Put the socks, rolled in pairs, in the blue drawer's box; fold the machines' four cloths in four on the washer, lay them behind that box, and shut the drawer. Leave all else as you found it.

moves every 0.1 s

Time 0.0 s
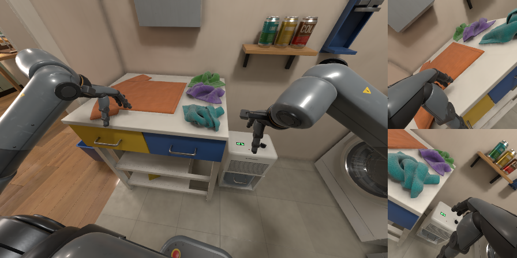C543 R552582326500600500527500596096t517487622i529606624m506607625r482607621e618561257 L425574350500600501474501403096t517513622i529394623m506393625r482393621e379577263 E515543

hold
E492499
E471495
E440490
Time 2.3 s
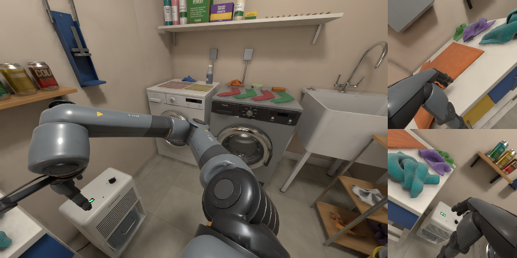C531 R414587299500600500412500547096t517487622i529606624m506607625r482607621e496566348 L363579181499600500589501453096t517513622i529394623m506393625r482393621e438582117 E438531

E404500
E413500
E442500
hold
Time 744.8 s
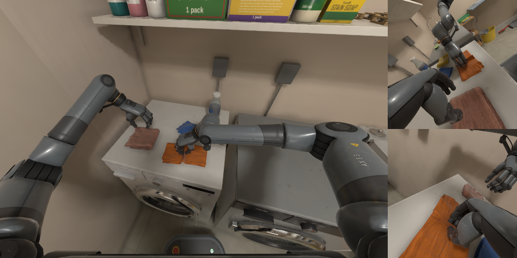C546 R489639341500600500401500513005t518542619i525561622m506565623r486565621e589565299 L434612364500600500400500497046t516485624i526422625m506422625r485422620e396582282 E500546

Rt500503500i500496500m500496500
Rt500504499i500495499m500496500r500497500
Rt500504499i500494499r500497500
Rt500505499i499494499m500497500r500496500
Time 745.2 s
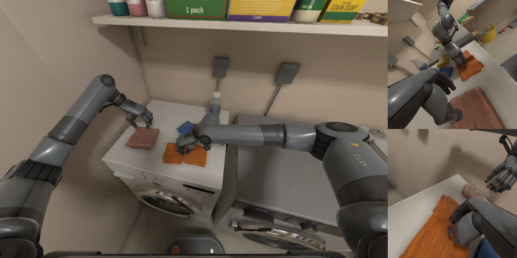C546 R489638341500600500401500513001t518543619i525560623m506561623r486561621e589565299 L434612364500600500400500497046t516485624i526422625m506422625r485422620e396582282 E500546

Rt501506499i499493499m500497500
Ri499493498r500497500
Rt501508497i499492497m500496499r500497500
Rm500496499
Ri499492497
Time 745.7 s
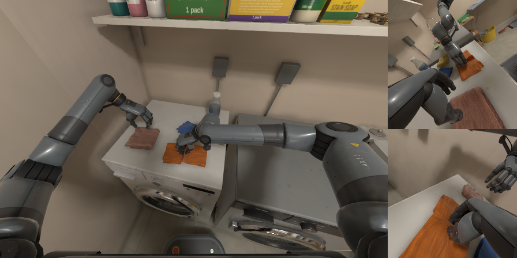C546 R489638341500600500401500513000t518543620i525559624m506560624r487557621e589565299 L434612364500600500400500497046t516485624i526422625m506422625r485422620e396582283 E500546

Rm500496499
hold
Rt501509497i499491497r500499500
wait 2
R500497500m500496498r500499499
R500492500
R500488500i499490497r500499500
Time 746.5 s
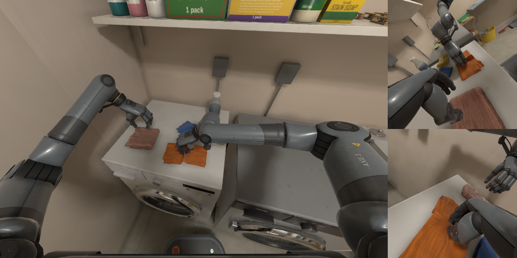C546 R490637341500600500401500513000t518543620i525559624m506559624r487556621e590565299 L434612364500600500400500497046t516485624i526422625m506422625r485422620e396582282 E500546

R500487499
R500487499t501510497m500496499r500499500
R500487500t501510496
R500488500m500495499
